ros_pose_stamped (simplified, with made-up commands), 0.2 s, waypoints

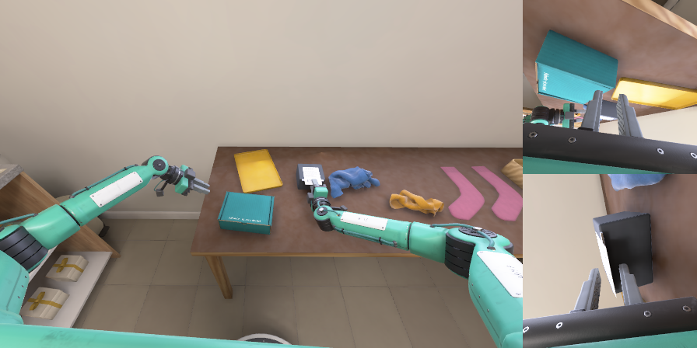R 755 -194 78, 98 5 -20, -20 0 -98, 26. L 662 262 125, 21 -66 -72, 95 30 0, 20. Base. Head 3 44. Camera 138 6 742, 71 4 -70, 6 -100 0
right_pose: {position: {x: 0.7551, y: -0.1937, z: 0.0777}, orientation: {x: -0.557, y: 0.539, z: -0.433, w: 0.460}}
right_gripper: {position: 0.0260}
left_pose: {position: {x: 0.6618, y: 0.2624, z: 0.1252}, orientation: {x: 0.549, y: 0.748, z: -0.221, w: 0.301}}
left_gripper: {position: 0.0203}
base: {forward: 0.0000, left: 0.0000, turn_left: 0.000}
head: {pan: 0.058, tilt: 0.776}

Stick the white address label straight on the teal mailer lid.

right_pose: {position: {x: 0.7553, y: -0.1942, z: 0.0775}, orientation: {x: -0.556, y: 0.537, z: -0.435, w: 0.462}}
right_gripper: {position: 0.0000}
left_pose: {position: {x: 0.6619, y: 0.2619, z: 0.1250}, orientation: {x: 0.550, y: 0.747, z: -0.218, w: 0.303}}
left_gripper: {position: 0.0063}
